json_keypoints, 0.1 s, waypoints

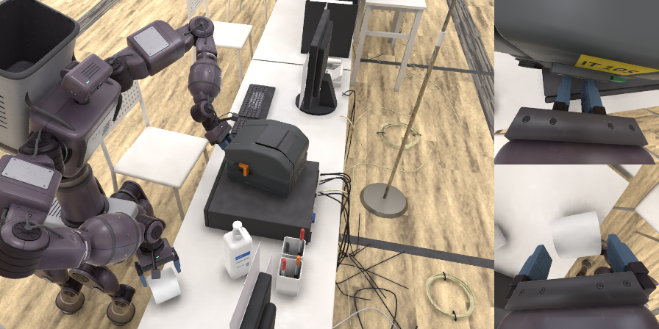R 540 -346 112, 15 -18 -97, -77 -64 0, 94. L 621 196 167, 63 -16 -76, -23 -97 1, 20. Camera 938 -929 1193, -16 71 -69, 98 22 0
{"right": {"points": [521.8, -323.7, 228.3, 584.2, -309.3, 111.9, 496.3, -381.9, 111.6]}, "left": {"points": [545.7, 215.3, 258.7, 616.7, 176.7, 167.7, 626.0, 215.7, 167.3]}}

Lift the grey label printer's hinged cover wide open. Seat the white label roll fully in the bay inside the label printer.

{"right": {"points": [525.3, -329.0, 216.5, 587.8, -314.6, 100.2, 500.0, -387.3, 99.9]}, "left": {"points": [549.7, 215.0, 270.0, 620.0, 175.6, 178.9, 629.9, 214.4, 178.5]}}
